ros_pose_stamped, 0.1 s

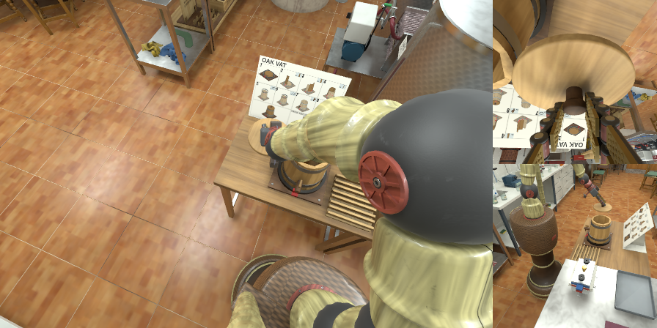R 487 408 1061, 58 35 -74, -52 85 0, 30. Base. Camera 29 229 1762, 37 23 -90, 53 -85 0
pose: {position: {x: 0.4873, y: 0.4076, z: 1.0609}, orientation: {x: -0.252, y: 0.897, z: 0.098, w: 0.349}}
gripper: {position: 0.0299}
base: {forward: 0.0000, left: 0.0000, turn_left: 0.000}

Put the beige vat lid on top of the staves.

pose: {position: {x: 0.4520, y: 0.3719, z: 1.0664}, orientation: {x: -0.252, y: 0.898, z: 0.097, w: 0.347}}
gripper: {position: 0.0000}
base: {forward: 0.0001, left: 0.0000, turn_left: 0.000}
